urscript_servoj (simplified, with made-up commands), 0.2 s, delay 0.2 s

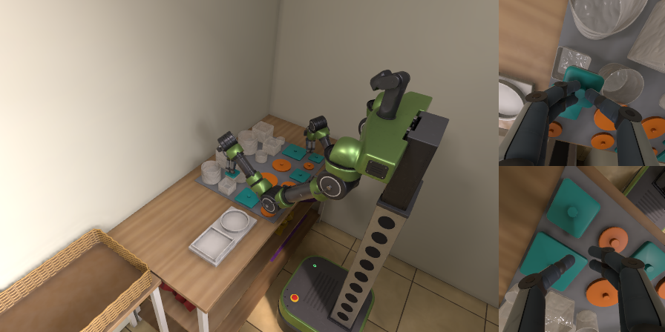R joints 21 4 130 -18 -98 -160, 442 -396 889, 0 0 -100, -65 76 0, 19, tips 0 -19 146, 12 18 147, -12 18 147. L joints -7 37 90 38 -104 129, 651 85 938, 1 0 -100, 26 -97 1, 7, tips 0 13 144, 12 -11 146, -12 -12 146. Torso joints 529. Base. Camera -120 1135 2009, 42 -66 -63, -82 -57 5
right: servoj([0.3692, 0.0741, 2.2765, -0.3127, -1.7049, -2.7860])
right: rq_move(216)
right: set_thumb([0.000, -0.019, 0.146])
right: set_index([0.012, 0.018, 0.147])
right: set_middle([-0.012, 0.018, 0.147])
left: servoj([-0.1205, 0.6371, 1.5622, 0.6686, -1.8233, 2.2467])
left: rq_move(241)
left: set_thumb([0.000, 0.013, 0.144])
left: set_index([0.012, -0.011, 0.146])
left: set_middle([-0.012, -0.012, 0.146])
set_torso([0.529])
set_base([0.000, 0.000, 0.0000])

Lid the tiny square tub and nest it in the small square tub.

right: servoj([0.3684, 0.0738, 2.2765, -0.3137, -1.7045, -2.7858])
right: rq_move(215)
right: set_thumb([0.000, -0.020, 0.146])
left: servoj([-0.1006, 0.6206, 1.5595, 0.6712, -1.8219, 2.2219])
left: rq_move(255)
left: set_thumb([0.000, 0.005, 0.141])
left: set_index([0.012, -0.003, 0.144])
left: set_middle([-0.012, -0.005, 0.144])
set_base([0.000, 0.000, 0.0001])
